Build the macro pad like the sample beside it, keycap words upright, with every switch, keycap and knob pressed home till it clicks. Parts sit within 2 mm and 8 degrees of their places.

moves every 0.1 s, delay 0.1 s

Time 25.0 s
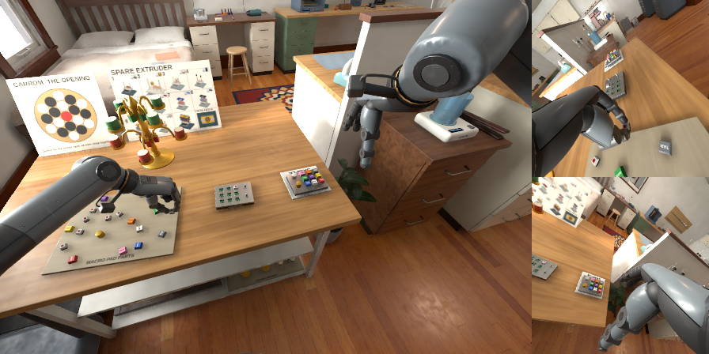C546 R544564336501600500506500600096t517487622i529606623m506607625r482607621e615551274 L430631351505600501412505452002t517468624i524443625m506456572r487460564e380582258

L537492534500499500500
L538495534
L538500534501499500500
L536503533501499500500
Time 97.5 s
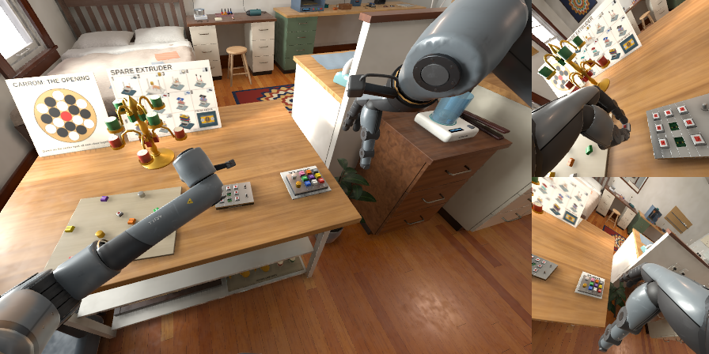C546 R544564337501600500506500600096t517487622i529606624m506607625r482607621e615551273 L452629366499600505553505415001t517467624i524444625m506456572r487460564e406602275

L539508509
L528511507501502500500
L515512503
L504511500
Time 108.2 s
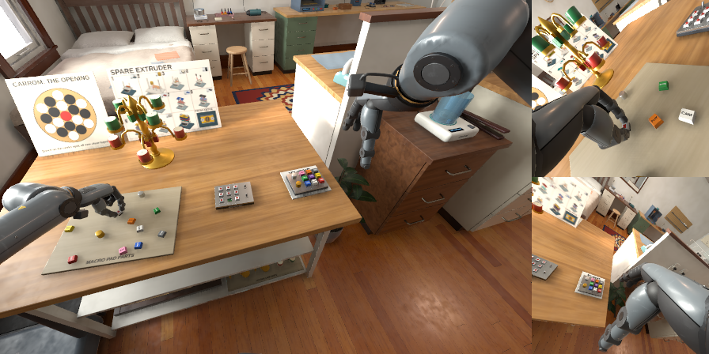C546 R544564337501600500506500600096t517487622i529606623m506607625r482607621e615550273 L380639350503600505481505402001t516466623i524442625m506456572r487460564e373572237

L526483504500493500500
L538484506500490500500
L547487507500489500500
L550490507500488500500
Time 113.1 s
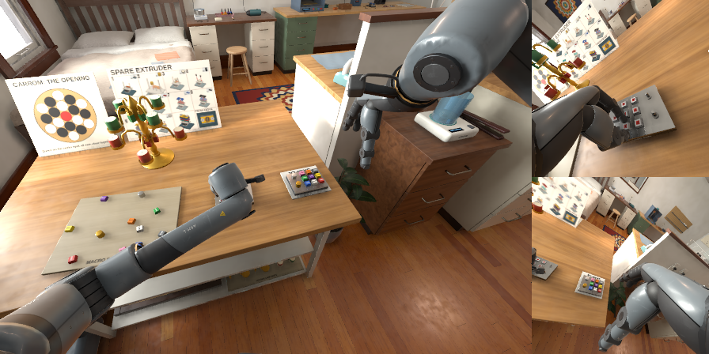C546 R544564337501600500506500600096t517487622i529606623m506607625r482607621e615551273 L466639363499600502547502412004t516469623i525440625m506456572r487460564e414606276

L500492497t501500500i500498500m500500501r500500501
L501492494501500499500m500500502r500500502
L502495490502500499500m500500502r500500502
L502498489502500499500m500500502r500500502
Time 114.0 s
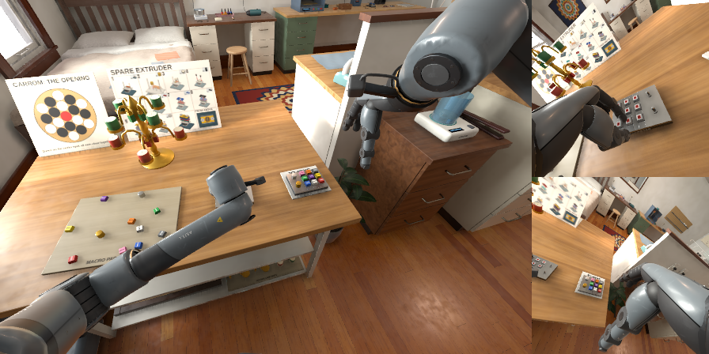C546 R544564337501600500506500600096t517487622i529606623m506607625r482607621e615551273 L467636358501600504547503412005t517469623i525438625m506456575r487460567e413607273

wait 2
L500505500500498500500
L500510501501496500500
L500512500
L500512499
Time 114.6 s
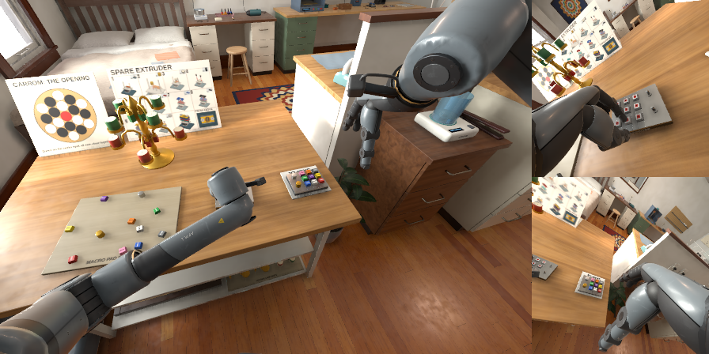C546 R544564337501600500506500600096t517487622i529606624m506607625r482607621e615551274 L467638359501600505550504413004t517469623i525440624m506456575r487460567e414608273

L500512499i500498501
Li500497501
Li500497502
Li500496502
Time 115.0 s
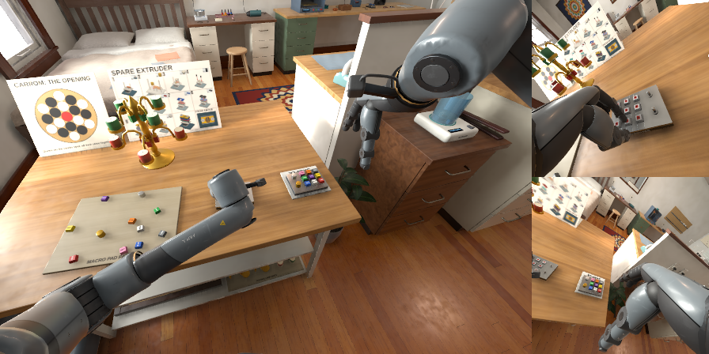C546 R544564337501600500506500600096t517487622i529606623m506607625r482607621e615551274 L467638360501600507550506414004t517469623i525441624m506456575r487460567e414608273

hold
Li501495502
Li501494502
hold
L501511499t500503501i501491502
L500505499i501490502e498498502
L500499499t500502500i501490502
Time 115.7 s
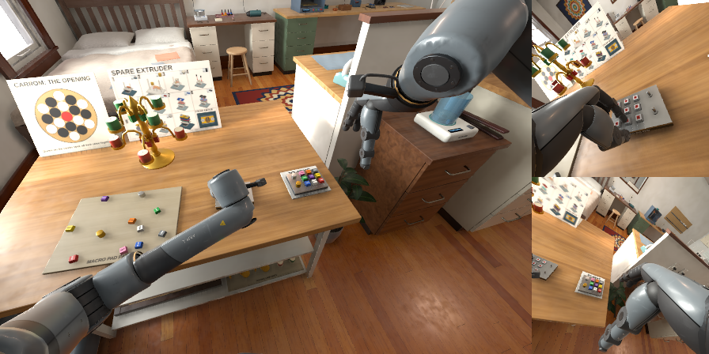C546 R544564337501600500506500600096t517487622i529606624m506607625r482607621e615551274 L467638359501600506550505414007t517471624i525438625m506456575r487460567e413608274

L500493501i501491502
L499486501i500499500
L492482499i500505499
L482481497499501500500
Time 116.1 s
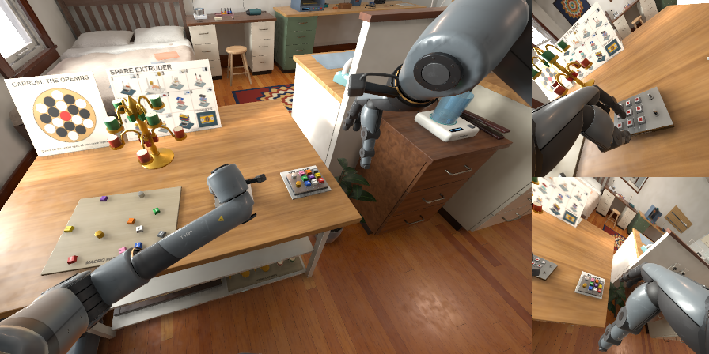C546 R544564337501600500506500600096t517487622i529606624m506607625r482607621e615550273 L466633358500600505550504413010t517471623i525432626m506456575r487460567e412607274

L468485496
L456489494500501500500e469490480
L451493490500502500500i500501499e465489473
L451496486e466489468
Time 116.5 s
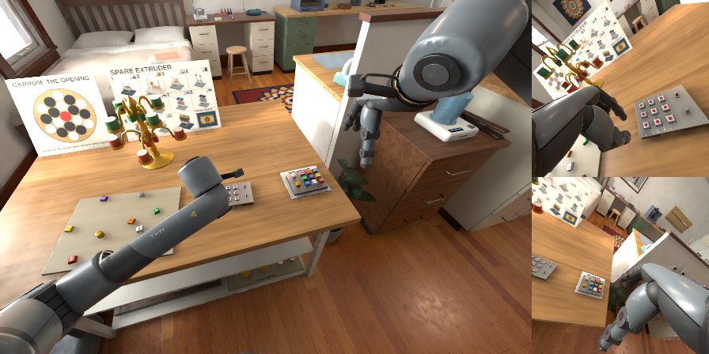C546 R544564337501600500506500600096t517487622i529606624m506607625r482607621e615551273 L449628355501600504548503412009t517471623i525436625m506456575r487460567e401603266

L453498482500501501500
L455500479500502501500
L456503475
L458504472500501501500
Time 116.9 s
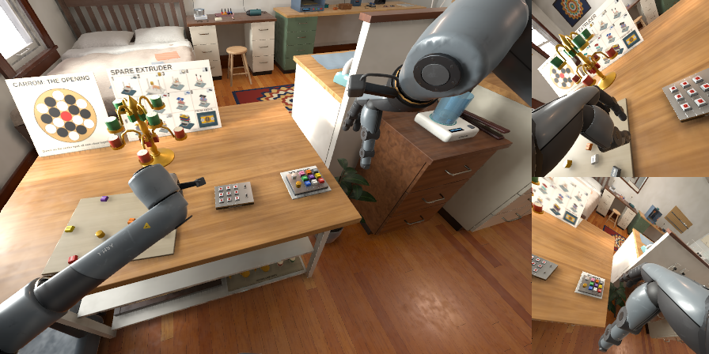C546 R544564337501600500506500600096t517487622i529606623m506607625r482607621e615551273 L429628346500600504546504411009t517471623i525436625m506456575r487460567e388598248

L461505468500502501500
L464507465
L467510463500501501500e490478446
L470512463500501501500
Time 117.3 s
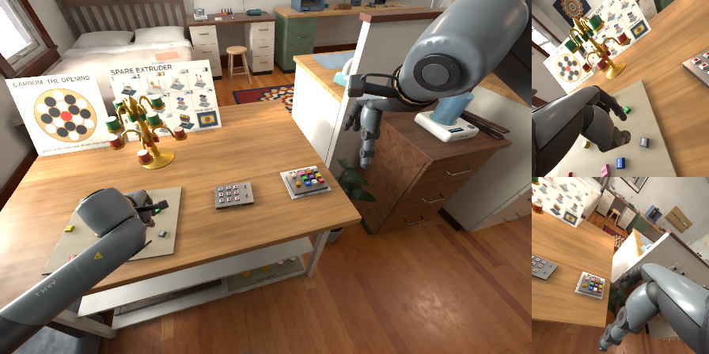C546 R544564337501600500506500600096t517487622i529606624m506607625r482607621e615551273 L413631331500600505543504410009t517471623i525436625m506456575r487460567e382589225

L477515468
L485517476500501500500
L493516488
L498512497
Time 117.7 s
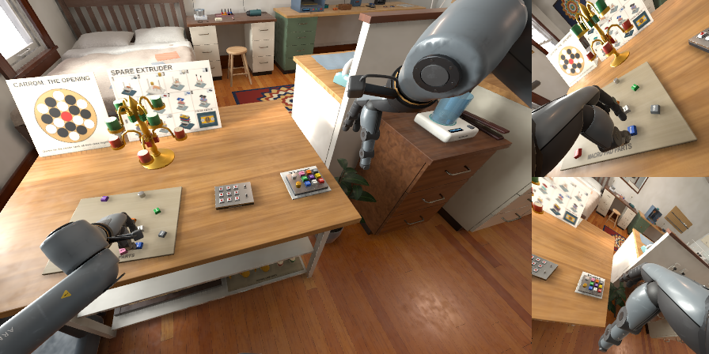C546 R544564337501600500506500600096t517487622i529606624m506607625r482607621e615551274 L406637321500600505542505409009t517471623i525436625m506456575r487460567e383585211

L500507500
hold
hold
hold
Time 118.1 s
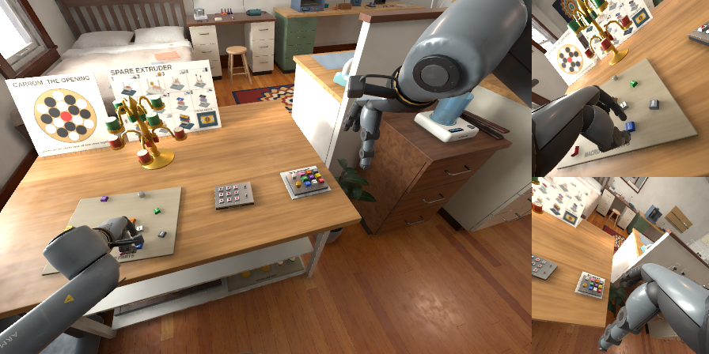C546 R544565337501600500506500600096t517487622i529606623m506607625r482607621e615551273 L406639321500600505542505409009t517471623i525436625m506456575r487460567e384586211

hold
hold
L500504502500501500500
L500507504500502501500
L500508503
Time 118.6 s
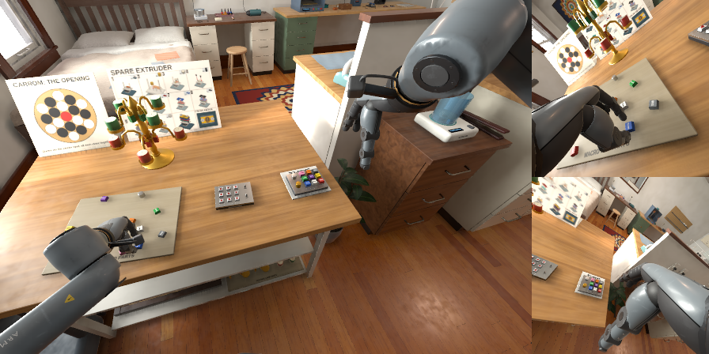C546 R544565337501600500506500600096t517487622i529606623m506607625r482607621e615551273 L406640321500600505541505409009t517471623i525436625m506456575r487460567e384587212

L500508501
hold
L500501500
hold
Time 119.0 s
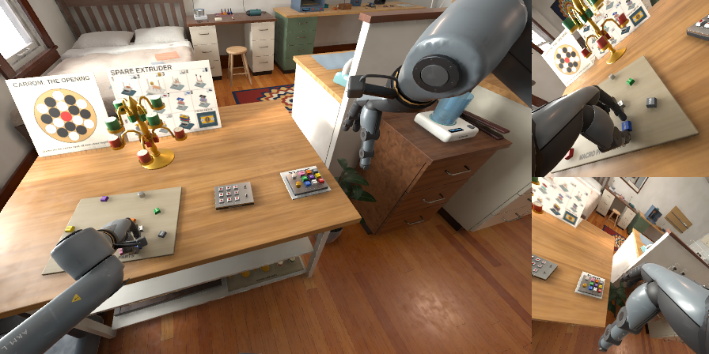C546 R544565337501600500506500600096t517487622i529606624m506607625r482607621e615551273 L406643322499600505540505409008t517471623i525436625m506456575r487460567e384587212

Lt500501500
Lt500498500i500501500
L500500500t500496500i500504500
L500499500
Lt500496500i500504500
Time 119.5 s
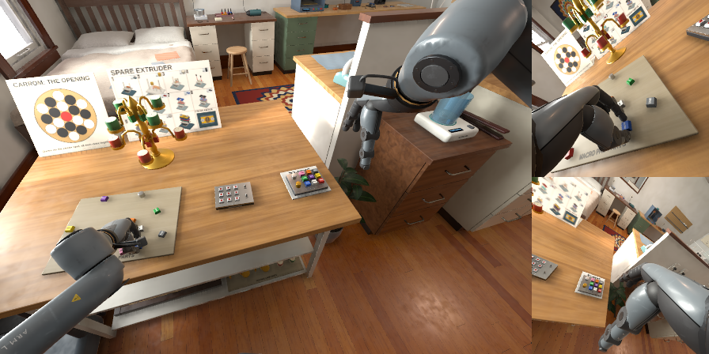C546 R544565337501600500506500600096t517487622i529606624m506607625r482607621e615551273 L406643322499600505540505409004t517468623i525439625m506456575r487460567e384587212

Lt500499500
Li500501500m500500499r500500499
Lm500500498r500500498
Lt500497499i500502499
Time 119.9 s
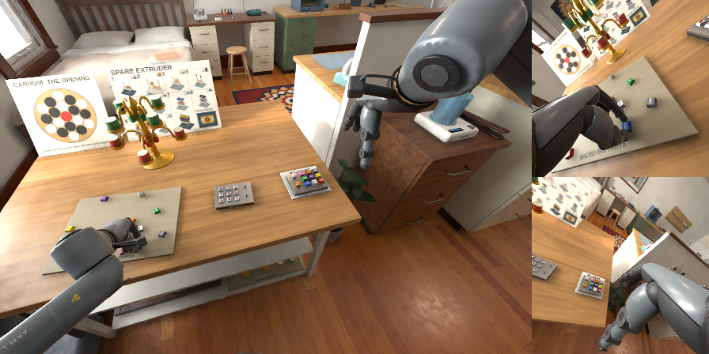C546 R544565337501600500506500600096t517487622i529606624m506607625r482607621e615551273 L406643322499600505540505409004t517468624i525439625m506456574r487460566e384587212

L500499500
L500496500m500500499r500500499
L500493501
L502489505499503500500t501498500
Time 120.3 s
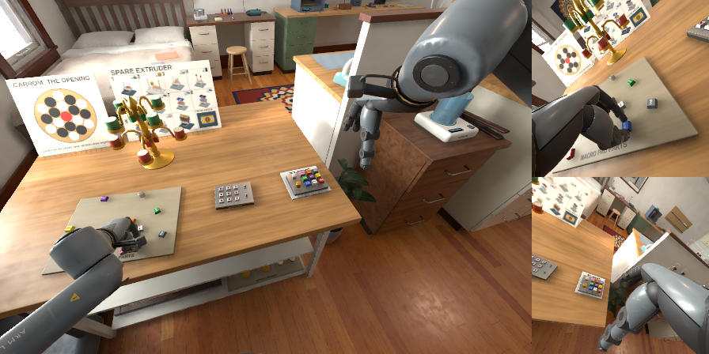C546 R544565337501600500506500600096t517487622i529606623m506607625r482607621e615551273 L406641322499600505540505409003t516467623i525440625m506456572r487460564e384587212

L506485512499506499500e490491513
L511484521500511500500e488491522
L515486528500515500500e488491529
L517488532500517500500e489491533
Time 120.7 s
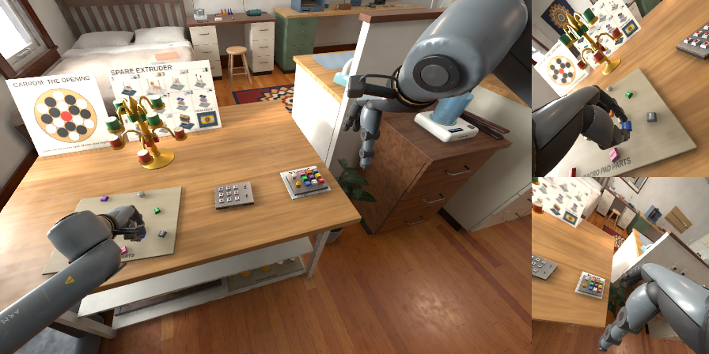C546 R544564337501600500506500600096t517487622i529606624m506607625r482607621e615551273 L410635331500600504525504403003t517468624i525440625m506456572r487460564e379583221

L519490533500518499500e491491535
L521493531500518499500
L522494529500518500500
L523494528501519500500
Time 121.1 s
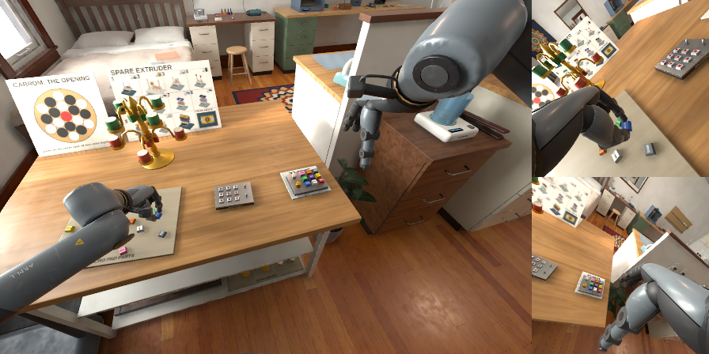C546 R544565337501600500506500600096t517487622i529606624m506607625r482607621e615551273 L419631344501600504498504400003t517468624i525440625m506456572r487460564e376580237

L524495528501519499500
L525496527500518499500
L526496525500518499500
L527497524500518499500
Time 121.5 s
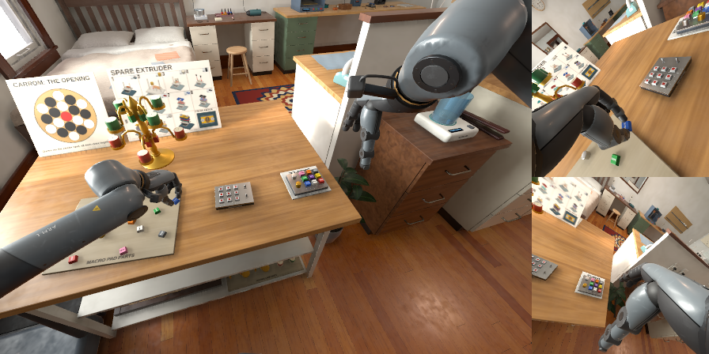C546 R544565337501600500506500600096t517487622i529606623m506607625r482607621e615551273 L430629356502600504470504405003t517468624i525440625m506456572r487460564e378579252

L528498522500518500500
L530498521500518500500
L530498520500518499500
L531499519500519499500
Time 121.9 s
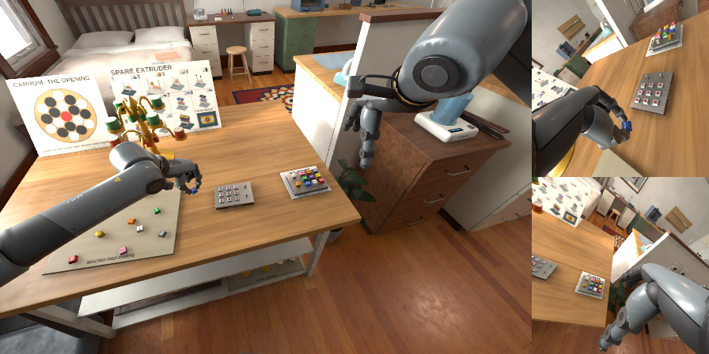C546 R544565337501600500506500600096t517487622i529606624m506607625r482607621e615551273 L442629366503600502446504416003t517468624i525440625m506456572r487460564e383581266

L532500518501519500500
L533500517501518500500
L534501515500518499500
L535503514500518499500
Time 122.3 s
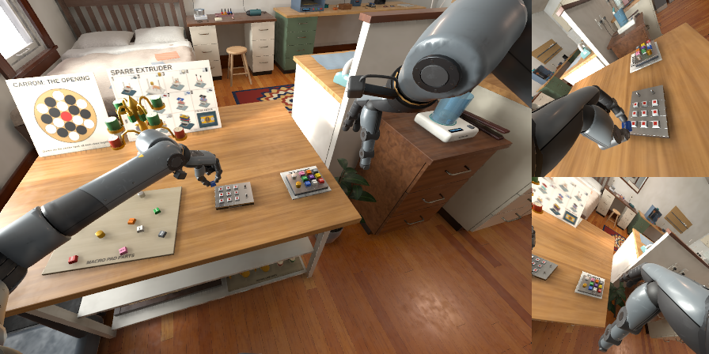C546 R544565337501600500506500600096t517487622i529606623m506607625r482607621e615551273 L457629373504600502424504435003t517468624i525440625m506456572r487460564e392582280

L534505513500518500500
L530507510500515500500
L523509507500511500500
L512511503500506500500
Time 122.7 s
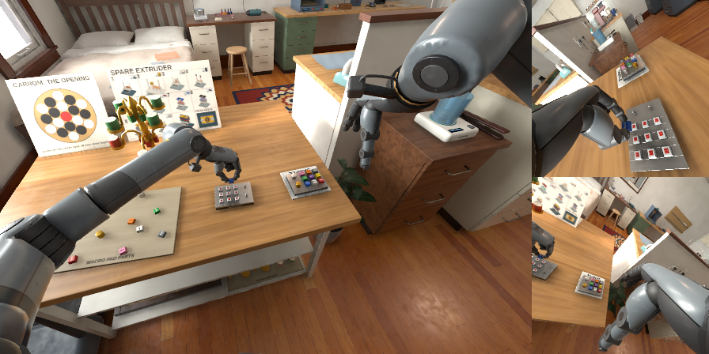C546 R544565337501600500506500600096t517487622i529606623m506607625r482607621e615551273 L470632378504600500411504454003t517468624i525440625m506456572r487460564e403584290

L503510501
L499506499
L499502499
hold
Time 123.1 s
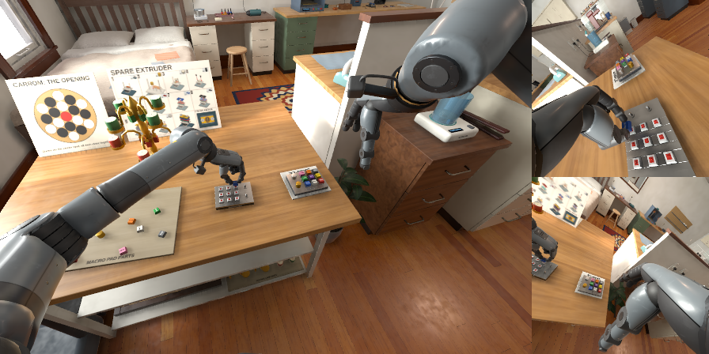C546 R544565337501600500506500600096t517487622i529606624m506607625r482607621e615551273 L471635378504600500411504455003t517468624i525440625m506456572r487460564e405585291

hold
hold
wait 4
L500503499501499501500
L500506499502498502500
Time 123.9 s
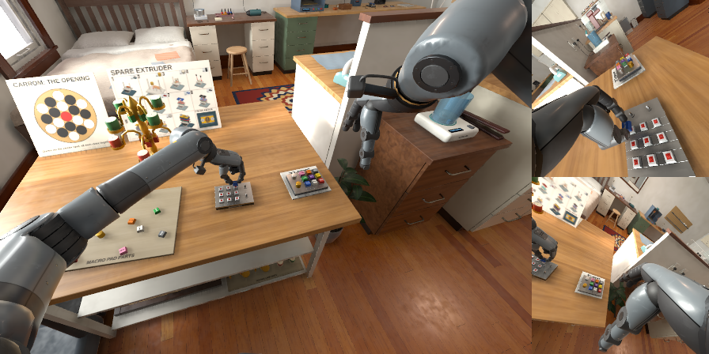C546 R544565337501600500506500600096t517487622i529606624m506607625r482607621e615551273 L470635378504600501411504455003t517468624i525440625m506456572r487460564e404585290

L500507499
L500505500
L500503500
hold
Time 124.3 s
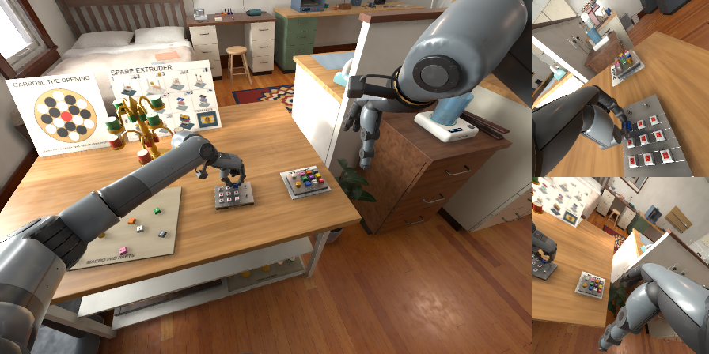C546 R544565337501600500506500600096t517487622i529606623m506607625r482607621e615551273 L470638378503600502412503454003t517468624i525440625m506456572r487460564e404586290

hold
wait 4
Lt500499500i500501500
L500500500500499500500t500501500i500501500
Li500499500
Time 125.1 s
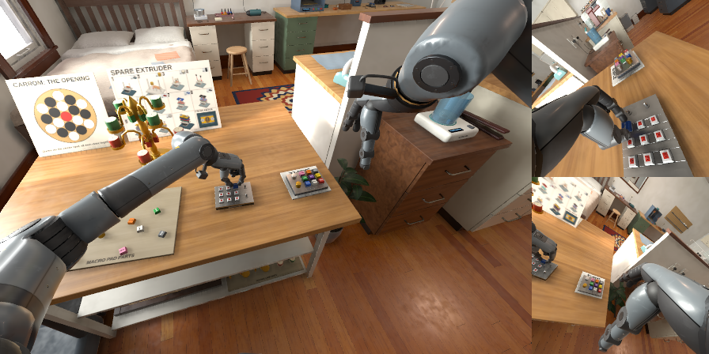C546 R544565337501600500506500600096t517487622i529606624m506607625r482607621e615551273 L470638378503600502412503453004t517468624i525439625m506456572r487460564e404586290

Lt500502500i500498500
L500497500t500502500i500497500
L499494500500501500500t500503500
L497493499t500502500m500500501r500500501
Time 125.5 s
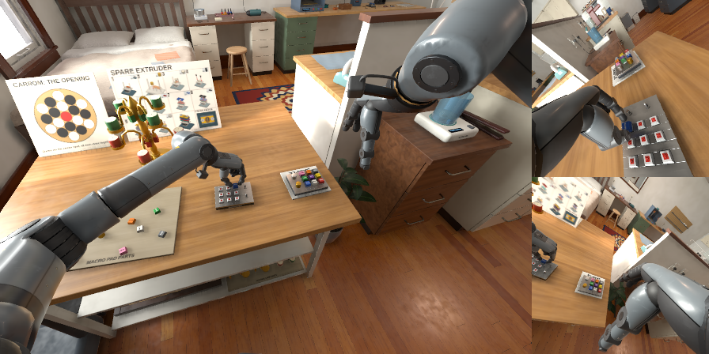C546 R544565337501600500506500600096t517487622i529606623m506607625r482607621e615551273 L470637378503600502412503453008t517471624i525437625m506456572r487460564e404586290

L494494498499500500500m500500502r500500502
L490496497498500499500m500500502
L488499497498500499500
L492505498m500500501r500500501
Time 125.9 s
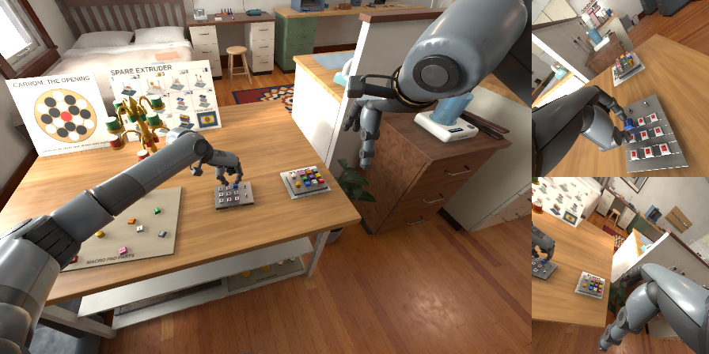C546 R544565337501600500506500600096t517487622i529606623m506607625r482607621e615551273 L467635377504600500412503453009t517471624i525436625m506456574r487460566e402585289

L497511500499500500500
L500513500
L500515499i500498501
L499515499i500496502
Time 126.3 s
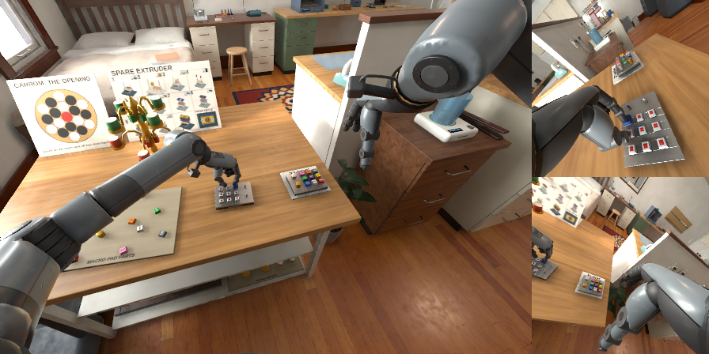C546 R544564337501600500506500600096t517487622i529606624m506607625r482607621e615551274 L466637378505600501412504453007t517472624i525441623m506456575r487460567e402586290

Li500494502
Li501491503
Li501489503
Li501488503
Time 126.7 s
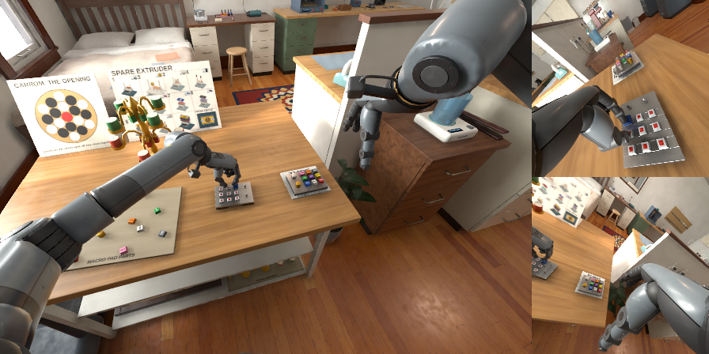C546 R544565337501600500506500600096t517487622i529606623m506607625r482607621e615551274 L466637378505600501412505454006t517472624i525442623m506456575r487460567e403586290

Li501487503
Li501486504
Li501484504
Li501483504
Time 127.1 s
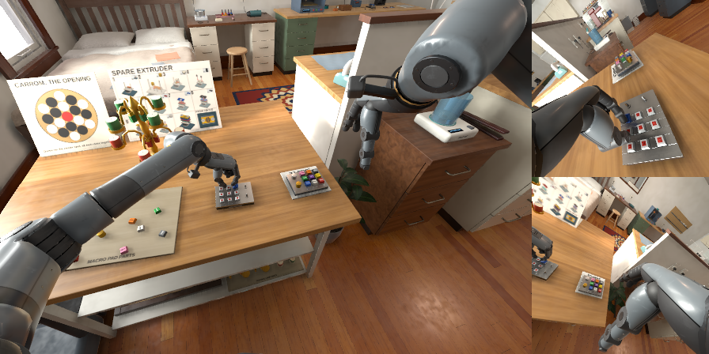C546 R544564337501600500506500600096t517487622i529606623m506607625r482607621e615551274 L466637378505600500412504454006t517472624i525442623m506456575r487460567e403586289

Li501481504
L502511500i502480504
Li502479504
Li502478504
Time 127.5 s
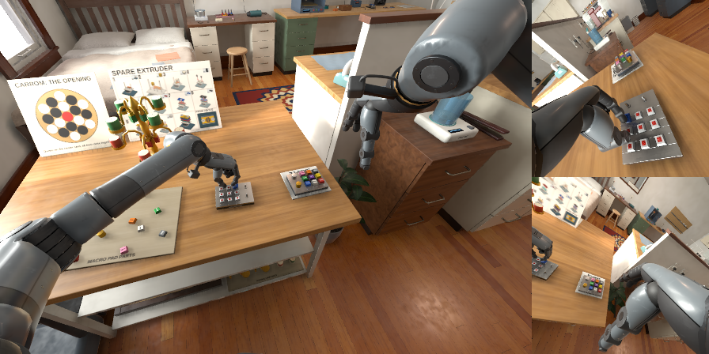C546 R544564337501600500506500600096t517487622i529606623m506607625r482607621e615551274 L466637378504600500412504454006t517472624i525442623m506456575r487460567e403586290

Li502477504
Li502476504
Li502475504
Li502474504
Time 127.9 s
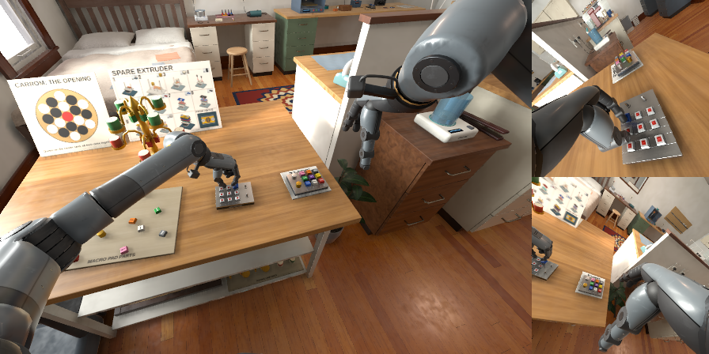C546 R544564337501600500506500600096t517487622i529606623m506607625r482607621e615551274 L466637378504600500412504454007t517472624i525441623m506456575r487460567e403586290

L503508500i502473504
L503504500i502472504
L503501501i502472503
L503500501
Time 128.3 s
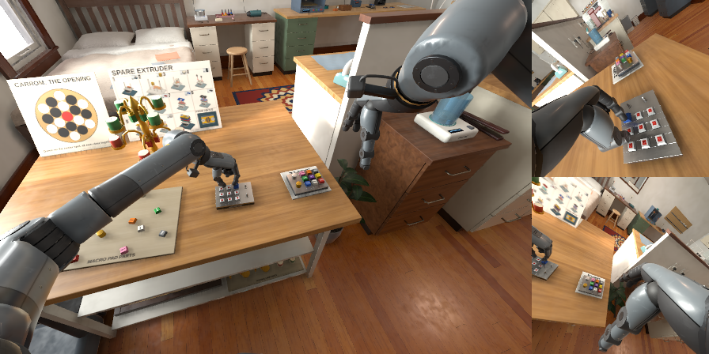C546 R544564337501600500506500600096t517487622i529606624m506607625r482607621e616551274 L466636377504600500411504454016t517472624i526421628m506456575r487460567e402585289

L502498500i500498500
L501492500i498517499
L498493499i498520498
R498500499 L498497499i499515498
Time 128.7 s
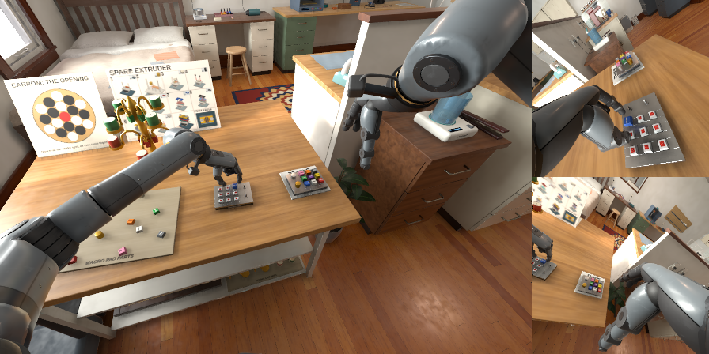C546 R544564337501600500506500600096t517487622i529606624m506607625r482607621e615551274 L466634377504600499411503454013t517472624i526429626m506456575r487460567e402584289

hold
hold
R501500500
hold
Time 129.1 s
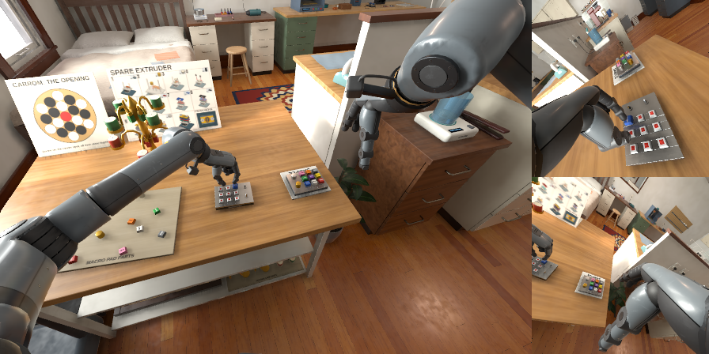C546 R544565336501600500506500600096t517487622i529606623m506607625r482607621e615551273 L466634377504600499412503453009t517472624i525436625m506456575r487460567e402584288

L501500500
R501500500
hold
hold
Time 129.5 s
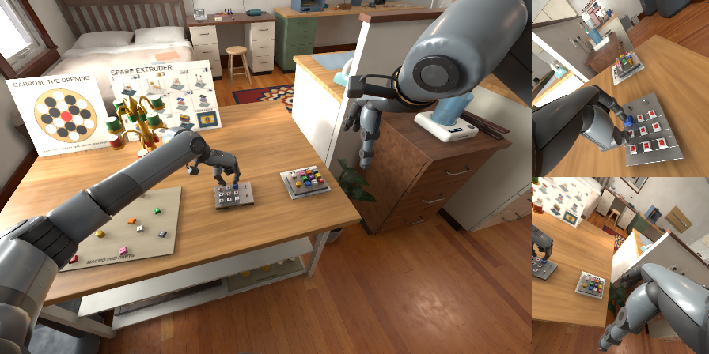C546 R544565337501600500506500600096t517487622i529606624m506607625r482607621e615551273 L466635377504600499412503453009t517472624i525436625m506456575r487460567e402584289

L502501500
L504503501
L503505501
L501506500
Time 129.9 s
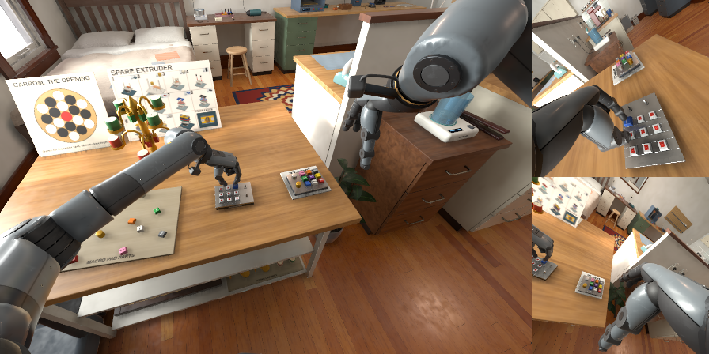C546 R544565337501600500506500600096t517487622i529606624m506607625r482607621e615551273 L467636377504600499412503453009t517472624i525436625m506456575r487460567e403585289

L500506500
L499506499
L499506499i500499500
hold
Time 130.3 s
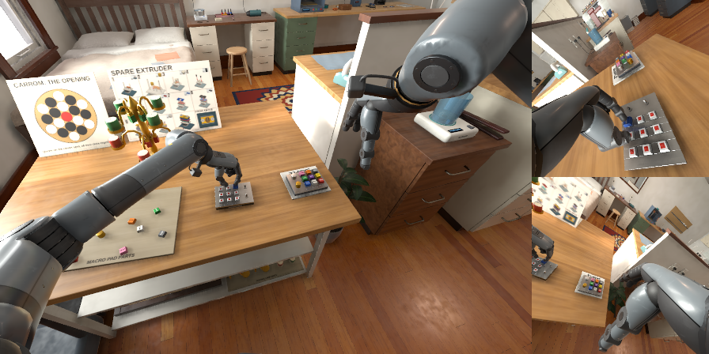C546 R544565337501600500506500600096t517487622i529606624m506607625r482607621e615551274 L467636378504600500412504453009t517472624i525437625m506456575r487460567e403585289

hold
Li500498500
hold
hold
Li500498501
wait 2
L499504499i500497501
L499502499
L499500499
L500498499
L500496500i500498501
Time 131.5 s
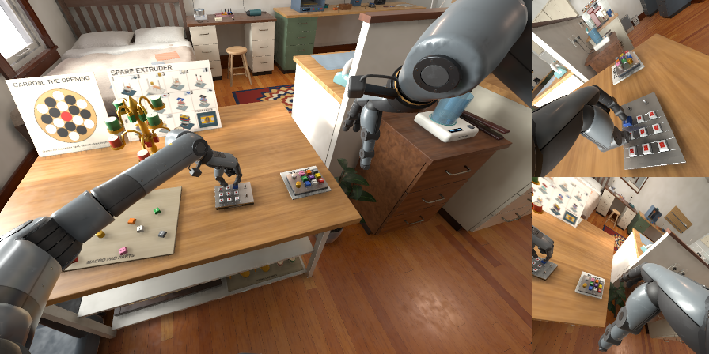C546 R544565337501600500506500600096t517487622i529606623m506607625r482607621e615551273 L467636377504600499412503453010t517472624i525435625m506456575r487460567e403585289

L500494500i500501500
hold
Li500502499
hold
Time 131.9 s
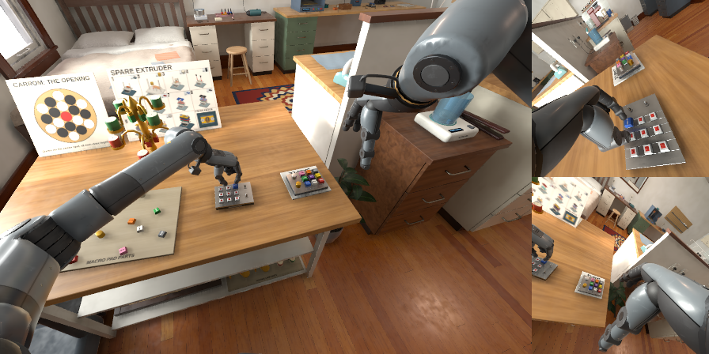C546 R544565337501600500506500600096t517487622i529606623m506607625r482607621e615551273 L467635377504600499412503453009t517472624i525436625m506456575r487460567e402585289

hold
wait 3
L497501499
L494502498
L495504499
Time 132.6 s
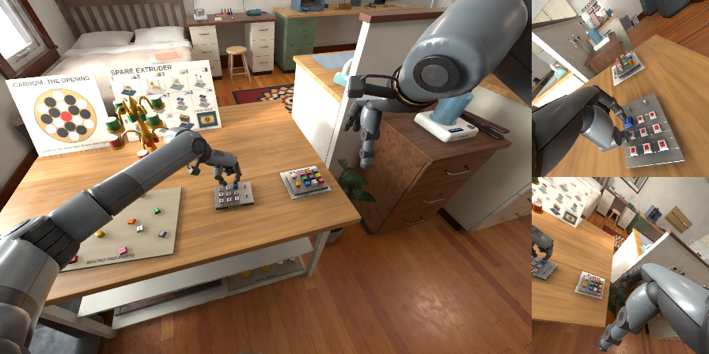C546 R544565337501600500506500600096t517487622i529606624m506607625r482607621e615551273 L466635377503600499412503453009t517472624i525436625m506456575r487460567e402585288

L498506500
L500507500
R500500500 L500505500
L500505499
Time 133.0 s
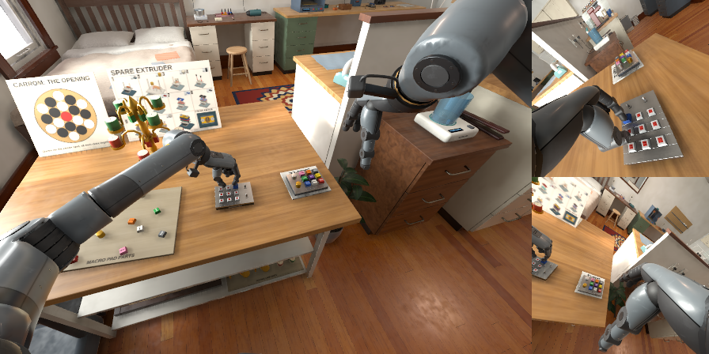C546 R544565337501600500506500600096t517487622i529606623m506607625r482607621e615551274 L465636377504600500412503453009t517472624i525437624m506456575r487460567e402585289

Li500499501
hold
L499505499i500498501
Li500497501
hold
Li500497501
hold
Li500496501
L499503499
L499502499
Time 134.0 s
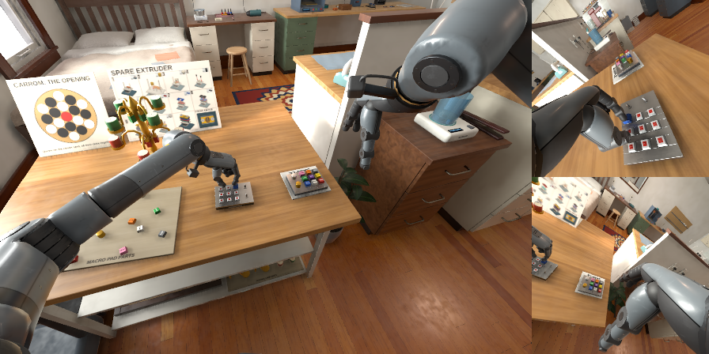C546 R544565337501600500506500600096t517487622i529606623m506607625r482607621e615551274 L465636377504600500412504453009t517472624i525436625m506456575r487460567e402585288

L500500500
L500498500i500497501
L500496500
L500494500i500501500
